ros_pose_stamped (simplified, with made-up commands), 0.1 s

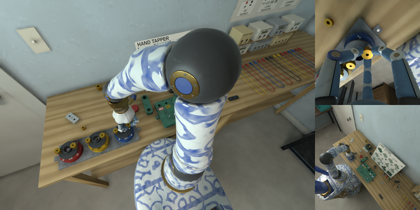R 331 148 91, 1 0 -100, -97 -25 -1, 18, tips 0 -18 145, 15 8 146, -14 8 146. Base. Head -22 55. Camera 7 124 675, 53 -21 -82, -37 -93 0
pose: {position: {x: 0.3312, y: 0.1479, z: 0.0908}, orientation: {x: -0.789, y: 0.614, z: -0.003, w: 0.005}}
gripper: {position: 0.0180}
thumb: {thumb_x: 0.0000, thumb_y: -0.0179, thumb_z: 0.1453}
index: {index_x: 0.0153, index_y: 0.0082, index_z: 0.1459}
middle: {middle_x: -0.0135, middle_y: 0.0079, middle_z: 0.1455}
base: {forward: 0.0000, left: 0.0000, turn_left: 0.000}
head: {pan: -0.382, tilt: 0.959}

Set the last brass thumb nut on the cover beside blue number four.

pose: {position: {x: 0.3313, y: 0.1480, z: 0.0875}, orientation: {x: -0.789, y: 0.614, z: -0.003, w: 0.005}}
gripper: {position: 0.0032}
thumb: {thumb_x: 0.0000, thumb_y: 0.0001, thumb_z: 0.1351}
index: {index_x: -0.0100, index_y: -0.0058, index_z: 0.1286}
middle: {middle_x: 0.0110, middle_y: -0.0047, middle_z: 0.1286}
